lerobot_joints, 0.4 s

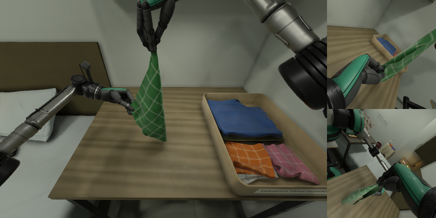R joints 108 11 -58 53 121 -101 -57, 504 26 1194, -5 15 -99, -42 90 16, 0, tips 12 47 124, 22 49 125, 2 50 127, -12 47 122, -27 49 109. L joints 63 37 -44 65 124 -86 4, 527 120 968, -69 -65 -32, -72 68 16, 0, tips 15 -47 123, 21 -54 126, 4 -51 125, -13 -47 121, -28 -49 109. Torso joints 224. Base. Head 0 32. Camera 155 0 1283, 76 0 -65, 0 -100 0
{"right_j1.pos": 107.7, "right_j2.pos": 11.0, "right_j3.pos": -58.1, "right_j4.pos": 53.0, "right_j5.pos": 120.6, "right_j6.pos": -101.0, "right_j7.pos": -57.3, "right_grip.pos": 0, "right_thumb_x.pos": 12.1, "right_thumb_y.pos": 46.7, "right_thumb_z.pos": 124.2, "right_index_x.pos": 21.7, "right_index_y.pos": 49.3, "right_index_z.pos": 125.4, "right_middle_x.pos": 1.8, "right_middle_y.pos": 49.9, "right_middle_z.pos": 126.9, "right_ring_x.pos": -12.3, "right_ring_y.pos": 46.9, "right_ring_z.pos": 121.6, "right_little_x.pos": -27.5, "right_little_y.pos": 49.1, "right_little_z.pos": 109.4, "left_j1.pos": 62.9, "left_j2.pos": 37.2, "left_j3.pos": -44.4, "left_j4.pos": 64.9, "left_j5.pos": 124.3, "left_j6.pos": -85.6, "left_j7.pos": 4.5, "left_grip.pos": 0, "left_thumb_x.pos": 14.5, "left_thumb_y.pos": -47.4, "left_thumb_z.pos": 122.6, "left_index_x.pos": 21.0, "left_index_y.pos": -54.5, "left_index_z.pos": 126.5, "left_middle_x.pos": 4.3, "left_middle_y.pos": -50.9, "left_middle_z.pos": 125.3, "left_ring_x.pos": -12.9, "left_ring_y.pos": -46.9, "left_ring_z.pos": 121.4, "left_little_x.pos": -27.6, "left_little_y.pos": -49.3, "left_little_z.pos": 109.3, "t1.pos": 224.4, "forward.pos": 0.0, "left.pos": 0.0, "turn_left.pos": 0.0, "pan.pos": 0.0, "tilt.pos": 32.1}

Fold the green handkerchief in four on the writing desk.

{"right_j1.pos": 105.3, "right_j2.pos": 18.2, "right_j3.pos": -57.9, "right_j4.pos": 62.1, "right_j5.pos": 118.2, "right_j6.pos": -93.3, "right_j7.pos": -42.2, "right_grip.pos": 0, "right_thumb_x.pos": 20.2, "right_thumb_y.pos": 84.3, "right_thumb_z.pos": 103.3, "right_index_x.pos": 18.4, "right_index_y.pos": 26.8, "right_index_z.pos": 114.1, "right_middle_x.pos": 5.7, "right_middle_y.pos": 36.1, "right_middle_z.pos": 118.7, "right_ring_x.pos": -12.3, "right_ring_y.pos": 47.4, "right_ring_z.pos": 121.6, "right_little_x.pos": -27.5, "right_little_y.pos": 49.4, "right_little_z.pos": 109.4, "left_j1.pos": 60.6, "left_j2.pos": 44.5, "left_j3.pos": -40.7, "left_j4.pos": 74.2, "left_j5.pos": 123.4, "left_j6.pos": -78.8, "left_j7.pos": 8.0, "left_grip.pos": 0, "left_thumb_x.pos": 20.0, "left_thumb_y.pos": -79.3, "left_thumb_z.pos": 103.3, "left_index_x.pos": 19.3, "left_index_y.pos": -30.9, "left_index_z.pos": 115.4, "left_middle_x.pos": 4.9, "left_middle_y.pos": -40.6, "left_middle_z.pos": 119.6, "left_ring_x.pos": -12.9, "left_ring_y.pos": -46.8, "left_ring_z.pos": 121.4, "left_little_x.pos": -27.6, "left_little_y.pos": -49.5, "left_little_z.pos": 109.2, "t1.pos": 224.4, "forward.pos": 0.0, "left.pos": 0.0, "turn_left.pos": 0.0, "pan.pos": 0.0, "tilt.pos": 32.1}
